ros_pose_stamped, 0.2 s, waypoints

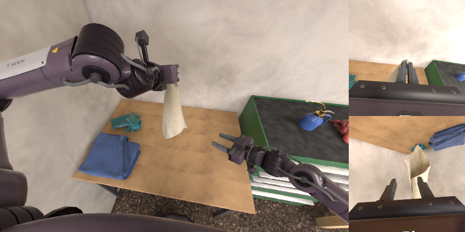R 466 -133 1094, 54 76 -36, -81 58 0, 50. L 548 87 1355, 88 -22 -41, -14 -97 22, 4. Base. Head 9 49. Camera 133 11 1605, 65 10 -75, 15 -99 0
right_pose: {position: {x: 0.4661, y: -0.1326, z: 1.0942}, orientation: {x: -0.377, y: 0.734, z: 0.257, w: 0.503}}
right_gripper: {position: 0.0496}
left_pose: {position: {x: 0.5483, y: 0.0865, z: 1.3552}, orientation: {x: 0.839, y: -0.003, z: 0.527, w: 0.131}}
left_gripper: {position: 0.0037}
base: {forward: 0.0000, left: 0.0000, turn_left: 0.000}
head: {pan: 0.151, tilt: 0.850}

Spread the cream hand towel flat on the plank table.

right_pose: {position: {x: 0.4661, y: -0.1324, z: 1.0939}, orientation: {x: -0.377, y: 0.734, z: 0.257, w: 0.503}}
left_pose: {position: {x: 0.5483, y: 0.0865, z: 1.3553}, orientation: {x: 0.839, y: -0.004, z: 0.528, w: 0.131}}
left_gripper: {position: 0.0000}
base: {forward: -0.0001, left: 0.0000, turn_left: 0.000}
